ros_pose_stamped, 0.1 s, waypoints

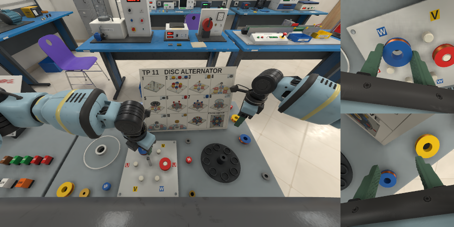R 522 -328 77, 0 0 -100, 84 -54 -1, 62. L 385 109 58, 0 0 -100, -50 -87 0, 47. Base. Head 0 50. Camera 186 0 517, 64 0 -77, 0 -100 0
right_pose: {position: {x: 0.5225, y: -0.3280, z: 0.0768}, orientation: {x: -0.878, y: -0.478, z: 0.001, w: 0.002}}
right_gripper: {position: 0.0617}
left_pose: {position: {x: 0.3850, y: 0.1092, z: 0.0575}, orientation: {x: -0.966, y: 0.258, z: 0.000, w: 0.001}}
left_gripper: {position: 0.0467}
base: {forward: 0.0000, left: 0.0000, turn_left: 0.000}
head: {pan: 0.000, tilt: 0.871}

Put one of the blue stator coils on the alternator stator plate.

right_pose: {position: {x: 0.5669, y: -0.3503, z: 0.0684}, orientation: {x: -0.867, y: -0.498, z: 0.003, w: -0.001}}
left_pose: {position: {x: 0.3863, y: 0.1099, z: 0.0575}, orientation: {x: -0.966, y: 0.258, z: 0.000, w: 0.003}}
left_gripper: {position: 0.0371}
base: {forward: 0.0005, left: -0.0002, turn_left: 0.000}
head: {pan: -0.010, tilt: 0.861}
